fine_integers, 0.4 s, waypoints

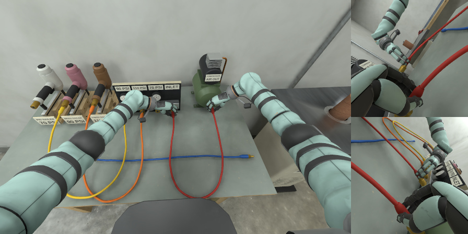R 563 -222 96, 14 8 -99, -1 100 8, 9, tips 16 31 103, 21 53 106, 5 53 105. L 562 -17 74, 16 -42 -90, 1 91 -42, 9, tips 16 -29 104, 21 -51 105, 6 -51 107. Base. Head -3 49. Camera 84 -6 643, 63 -3 -78, -5 -100 0
56254,-22203,9571,-60,29940,1274,897,1613,3103,10337,2060,5265,10639,516,5256,10546,56224,-1721,7415,-295,29133,-6405,894,1632,-2930,10403,2057,-5089,10533,603,-5079,10653,0,0,0,-533,8552

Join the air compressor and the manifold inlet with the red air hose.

56164,-22295,9461,75,29933,1278,0,1974,7160,7397,1553,2528,9285,383,2863,9188,56350,-1522,7329,-438,29129,-6401,49,2075,-7201,7351,1602,-2656,9286,321,-2456,8964,-11,15,0,-511,8545
